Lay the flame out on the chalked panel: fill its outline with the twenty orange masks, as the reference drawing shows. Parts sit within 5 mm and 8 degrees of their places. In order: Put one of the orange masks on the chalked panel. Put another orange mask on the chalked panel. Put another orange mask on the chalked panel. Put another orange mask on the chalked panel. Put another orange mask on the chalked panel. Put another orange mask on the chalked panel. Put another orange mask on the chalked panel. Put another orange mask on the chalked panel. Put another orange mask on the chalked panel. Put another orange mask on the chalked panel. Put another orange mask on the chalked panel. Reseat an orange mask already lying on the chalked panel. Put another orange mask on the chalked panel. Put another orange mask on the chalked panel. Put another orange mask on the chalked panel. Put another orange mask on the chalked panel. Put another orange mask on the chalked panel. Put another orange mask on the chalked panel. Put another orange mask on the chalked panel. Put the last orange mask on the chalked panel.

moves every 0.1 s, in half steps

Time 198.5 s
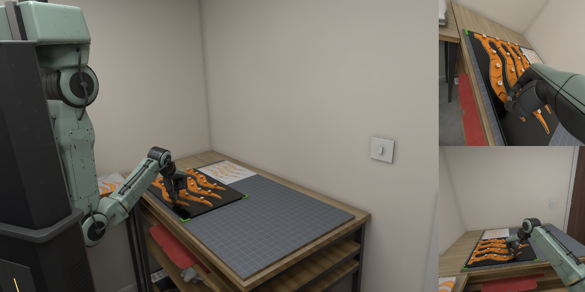C517 R442648546501600502527497596002t520541648i522571650m508553581r487550572e393619446

R500506500
Rt502504499
Ri500497499
hold
hold
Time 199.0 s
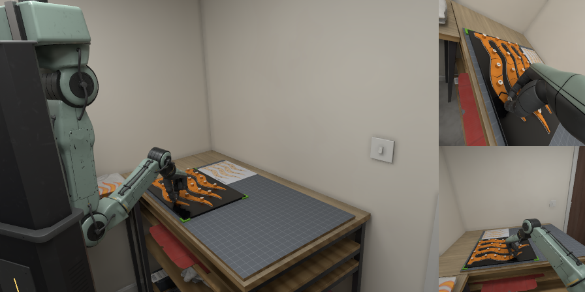C517 R442649546501600503527497596002t520541648i522571650m508553581r487550572e393619446

R499500502
R497500505500502500500
R497500507t500502500i500499500
Rt499500500i501500500
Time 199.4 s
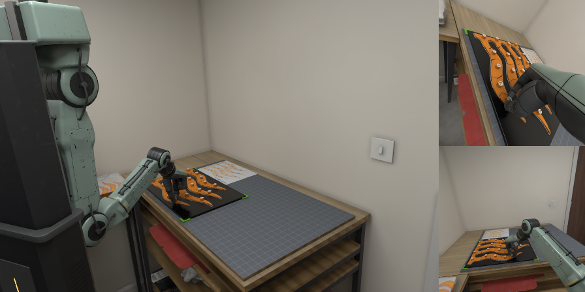C517 R441649547501600503528497596002t520540648i521571650m508553581r487550572e393619446

Rt500499500i500501500
hold
Rt500499500i499501500
Rt500498500i499502500
Ri500502500
hold
Ri500502500m500500503r500499503
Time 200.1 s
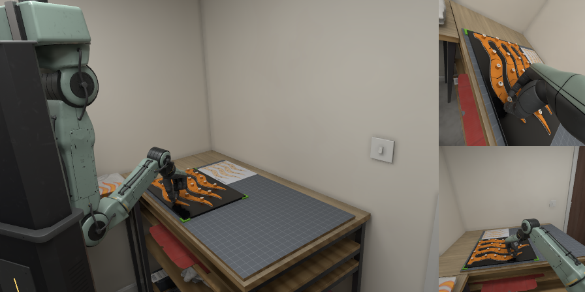C517 R441649547501600503528497596006t520538648i521574650m508553581r487550572e393619446

Rm500498504r500498505
R500498500t500499500m500498505r500499506
R500494500i499501500m500499504r500499505
R500476500t500495500i499504500
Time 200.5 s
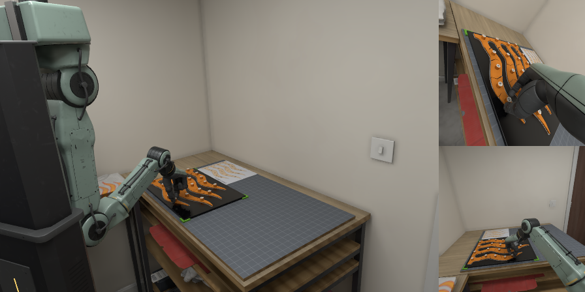C517 R441648547501600502528497596007t519537648i521576650m508551586r487549579e393619446

R500450500t500492500i499508500m500501502
R500422498500498500500t500490500i499510500m500501502
R498398499500496500500t500489500i499511500
R489406490498486500500t500491500i499508500m499501502
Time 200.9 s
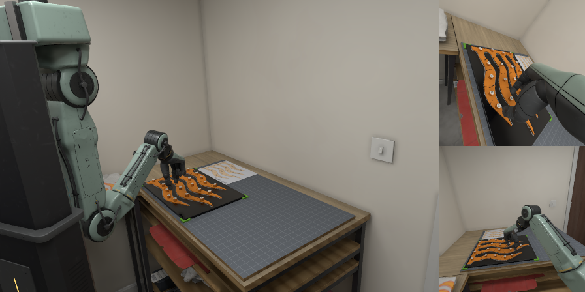C517 R441629546501600503525496597025t519525648i520587650m508552588r487548579e397620452

R478434478498470500500
R472466470499458502500i500502500
R467486467499452502500
R473496473498460500500
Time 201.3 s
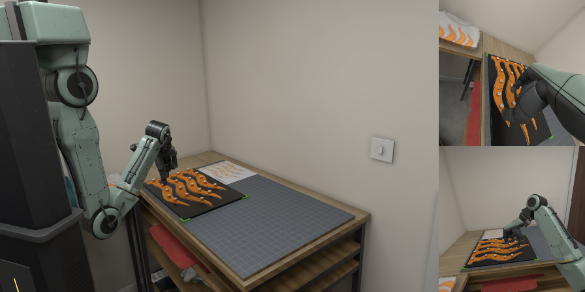C517 R435623540500600503498497600031t519521648i520590650m508553590r487548579e399620455

R484500483498476500500
R492502494500488502500
hold
hold
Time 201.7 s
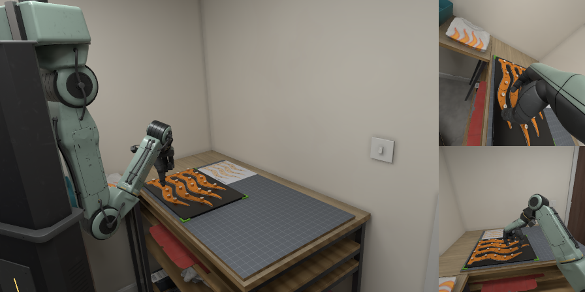C517 R433623538500600503487497599031t519521648i520590650m508553590r487548579e399620455

hold
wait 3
R500500498
hold
hold
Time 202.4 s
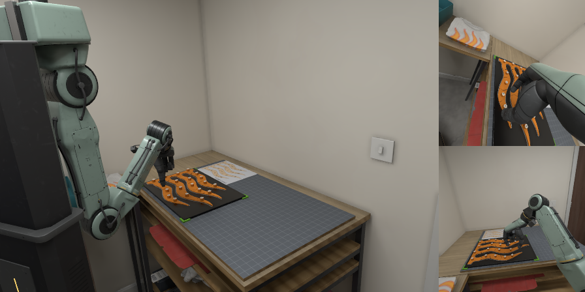C517 R433623538500600503487497599031t519521648i520590650m508553590r487548579e399620455

hold
hold
hold
hold
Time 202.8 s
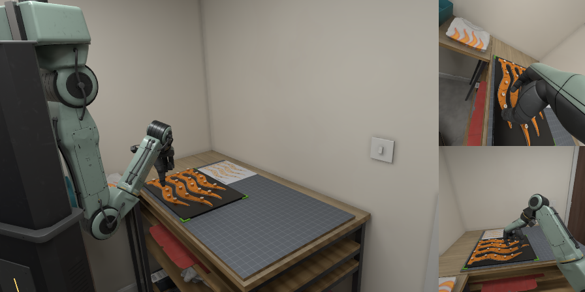C517 R433623538500600503487497599031t519521648i520590650m508553590r487548579e399620455

hold
hold
hold
hold
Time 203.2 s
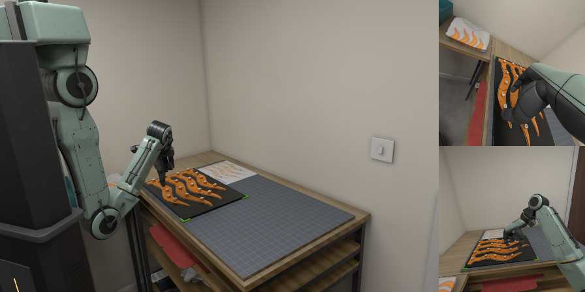C517 R433623538500600503487497599031t519521648i520590650m508553590r487548579e399620455

done
